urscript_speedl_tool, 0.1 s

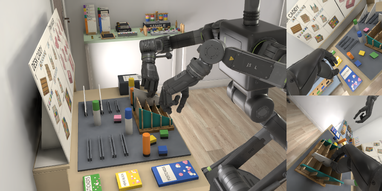R 19 555 1153, -18 97 -13, 24 -8 -97, 0, tips 15 39 124, 24 53 125, 6 53 125, -10 43 55, -22 42 50. L 90 437 799, 0 100 0, 100 0 -6, 14, tips 15 -32 125, 23 -62 125, 6 -61 126, -10 -40 66, -21 -39 59. Base. Camera 676, -1 44 90, 100 2 0

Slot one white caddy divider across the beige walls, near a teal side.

speedl(in_tool([0.006, -0.004, 0.041, 0.00, 0.00, 0.00]), a=5) # right
rq_move(255) # right
set_thumb([0.000, 0.000, 0.000]) # right
set_index([0.000, 0.000, 0.000]) # right
set_middle([0.000, 0.000, 0.000]) # right
set_ring([0.000, 0.000, 0.000]) # right
set_little([0.000, 0.000, 0.000]) # right
speedl(in_tool([0.000, 0.000, 0.000, 0.00, 0.00, 0.00]), a=5) # left
rq_move(218) # left
set_thumb([0.000, 0.000, 0.000]) # left
set_index([0.000, 0.000, 0.000]) # left
set_middle([0.000, 0.000, 0.000]) # left
set_ring([0.000, 0.000, 0.000]) # left
set_little([0.000, 0.000, 0.000]) # left
set_base([0.000, 0.000, 0.00])
